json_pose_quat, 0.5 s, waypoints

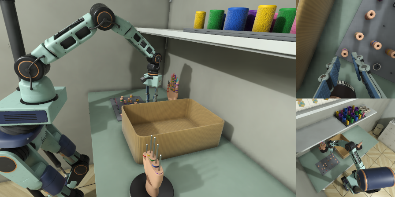R 586 160 90, -1 -1 -100, -79 62 0, 32. Base. Camera 377 -792 531, 18 90 -39, 98 -17 6
{"arm": {"position": [0.586, 0.160, 0.090], "rotation": [0.004, 0.438, -0.899, 0.001], "gripper": 0.032}, "base": [0.000, 0.000, 0.000]}

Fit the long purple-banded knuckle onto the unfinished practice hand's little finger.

{"arm": {"position": [0.586, 0.157, 0.045], "rotation": [0.002, 0.437, -0.899, 0.002]}}
